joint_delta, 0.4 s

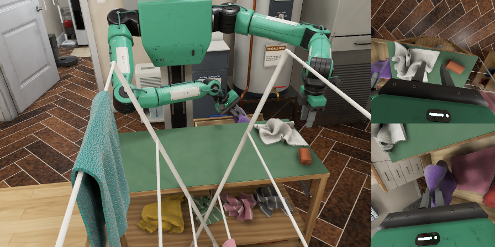R joints 59 0 -100 104 41 -48 113, 329 270 828, 2 68 -73, 0 -73 -68, 10. L joints 71 60 -72 89 -98 94 117, 605 437 946, -5 0 -100, 100 -2 -5, 38. Torso joints 652. Base. Camera 1498 -81 1531, -85 7 -53, 10 99 -4

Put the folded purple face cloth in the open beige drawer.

R476510487482469545497495 L501500500500500501500500 T499 B500500500
